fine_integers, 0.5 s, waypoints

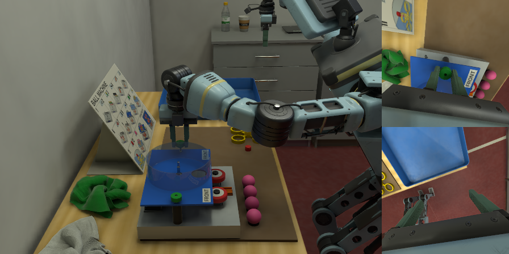R 380 -486 291, 0 0 -100, 0 -100 0, 110. L 637 279 151, 0 0 -100, -100 -9 0, 28. Base. Camera 413 1374 728, 15 -89 -42, -99 -16 -3
37996,-48617,29053,-31395,-5,70,11000,63716,27877,15059,23230,-21146,-32,2751,0,0,0

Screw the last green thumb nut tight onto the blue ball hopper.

37978,-48612,29068,-31395,-5,70,11000,63712,27869,14059,23234,-21139,-35,1766,0,14,0
